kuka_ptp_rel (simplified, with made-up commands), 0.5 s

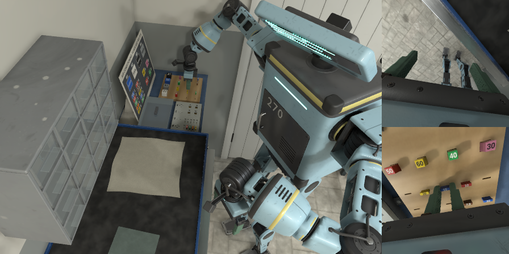R joints 63 101 -107 92 97 -40 16, 153 -657 17, -1 1 -100, -50 -87 0, 19. L joints 94 46 -84 110 90 -94 64, 415 207 251, 0 0 -100, 0 -100 0, 110. Torso joints 520. Base. Camera 727 544 1098, -31 -61 -73, -91 41 5

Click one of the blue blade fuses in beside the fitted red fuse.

R: PTP_REL {A1 0.29, A2 2.58, A3 3.09, A4 3.13, A5 -1.71, A6 -3.34, A7 1.60}
R: GRIP(0.0)
L: PTP_REL {A1 -0.01, A2 0.07, A3 0.00, A4 0.04, A5 0.00, A6 0.02, A7 -0.03}
